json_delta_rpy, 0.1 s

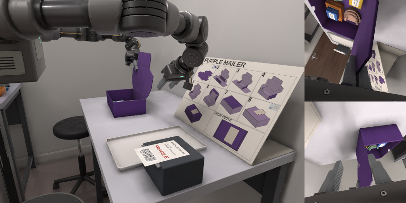R 590 -193 155, -13 73 -67, -99 -15 4, 50. L 576 110 188, -15 -81 -57, 98 -7 -17, 2. Base. Camera 221 -893 330, 39 87 -29, 92 -40 0

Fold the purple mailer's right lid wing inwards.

{"right": {"position": {"x": 3.2, "y": 10.5, "z": -1.1}, "rotation": {"roll": 1.6, "pitch": 2.0, "yaw": -3.1}}, "left": {"grip": 0.00}}
